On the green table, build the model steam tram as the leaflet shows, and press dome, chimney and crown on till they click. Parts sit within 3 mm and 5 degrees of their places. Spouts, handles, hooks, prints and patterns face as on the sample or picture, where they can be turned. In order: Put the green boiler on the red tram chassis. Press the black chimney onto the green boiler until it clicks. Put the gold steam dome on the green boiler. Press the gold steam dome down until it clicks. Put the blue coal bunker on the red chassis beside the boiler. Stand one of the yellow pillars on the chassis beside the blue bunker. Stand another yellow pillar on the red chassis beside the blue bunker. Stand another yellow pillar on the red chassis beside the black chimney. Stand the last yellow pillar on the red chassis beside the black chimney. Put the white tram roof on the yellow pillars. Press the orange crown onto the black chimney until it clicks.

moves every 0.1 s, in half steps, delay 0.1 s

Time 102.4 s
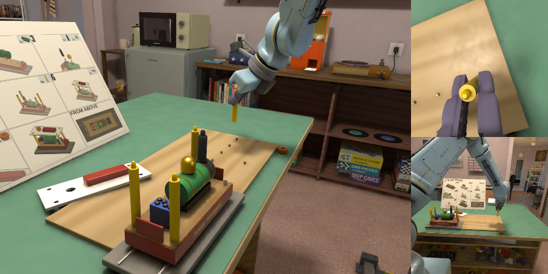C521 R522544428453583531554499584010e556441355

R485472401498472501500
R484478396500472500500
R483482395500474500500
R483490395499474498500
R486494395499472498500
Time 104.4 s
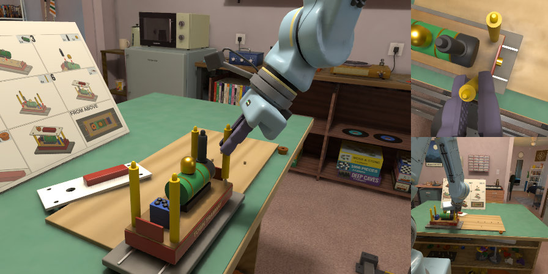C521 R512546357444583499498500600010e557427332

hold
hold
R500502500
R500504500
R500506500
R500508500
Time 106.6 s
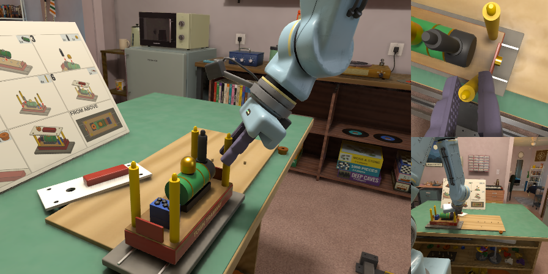C521 R513548358444583499499501600018e555429333

R513454503
R508450504500498500500
R499450508500496500518
R468454521498492501500
R437464534497486500500
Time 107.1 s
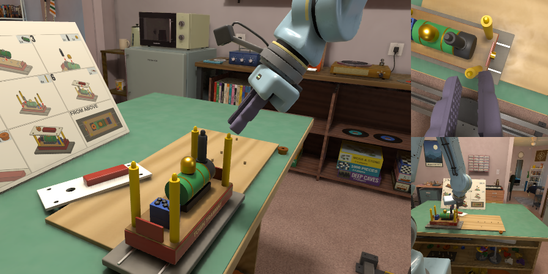C521 R514534360444583498496501600024e567422328

R417482538496480498500
R411494537497476500500
R408506537497474500500
R410514535497474500500
R410522533497474500500
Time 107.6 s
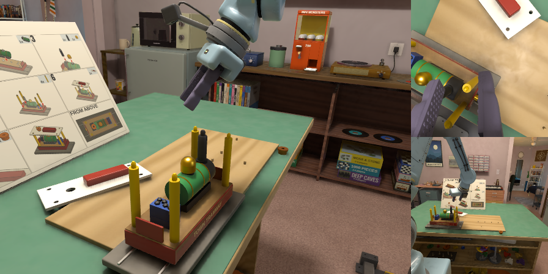C521 R493531369446583485478503598036e556429334

R410528530497474500500
R412540526496474498500
R414548522496474498500
R423558517497474500500
R431566510497474500500
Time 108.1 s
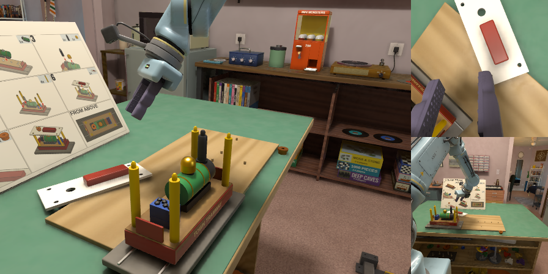C521 R467541377454583468453508588036e535453348

R443572503497480500500
R458572496500486500500
R475560495500490500500
R486540496
R496518498
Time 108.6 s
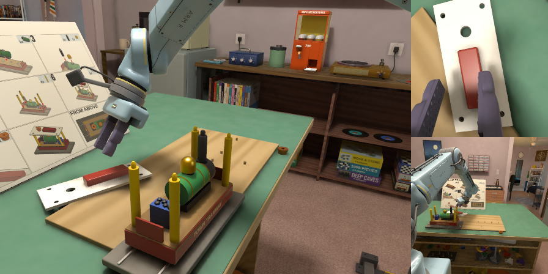C521 R455559377461583460440510579036e526472353

hold
R500500500
R500500500
R499502498
R499514496
R496526493
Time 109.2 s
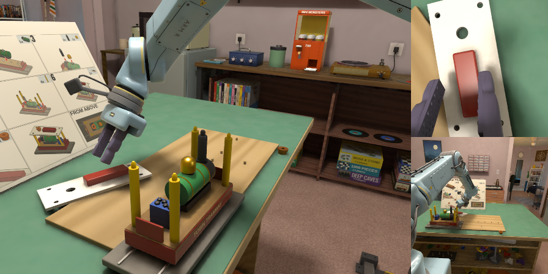C521 R455561377460582460440510579036e525472353

R495532491
R495530491
R498524491
R501516492
hold
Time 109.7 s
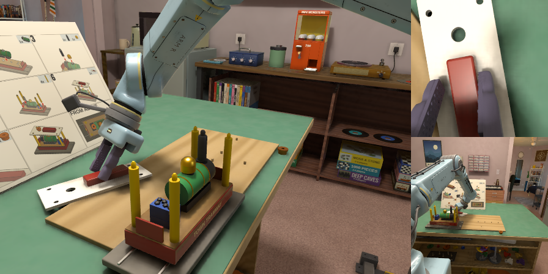C521 R454568375460582460440510579036e524476353

hold
R500500500
R500500500500500500480
hold
hold
hold
